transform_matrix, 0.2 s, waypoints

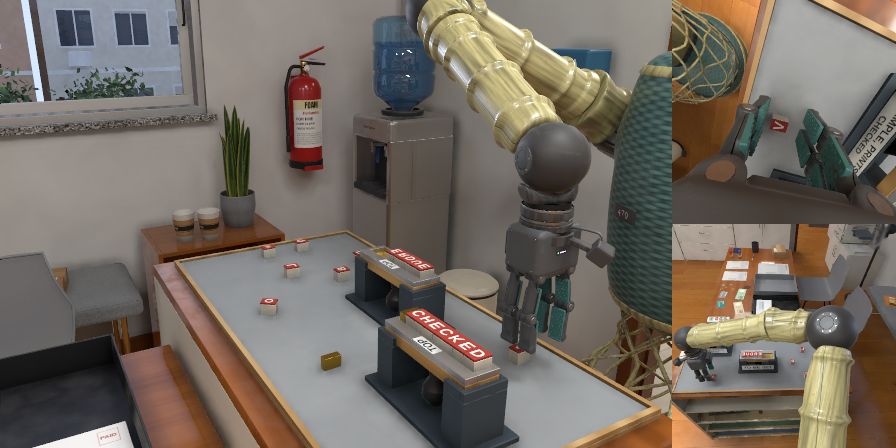R 498 290 70, 0 0 -100, 90 43 0, 46. Camera 838 962 445, -10 -95 -31, -99 11 -1
matrix: -0.427 0.904 0.000 0.498 0.904 0.427 -0.001 0.290 -0.001 -0.001 -1.000 0.070; gripper: 0.046

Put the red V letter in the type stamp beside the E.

matrix: -0.427 0.904 -0.001 0.497 0.904 0.427 -0.001 0.288 -0.001 -0.001 -1.000 0.050; gripper: 0.037
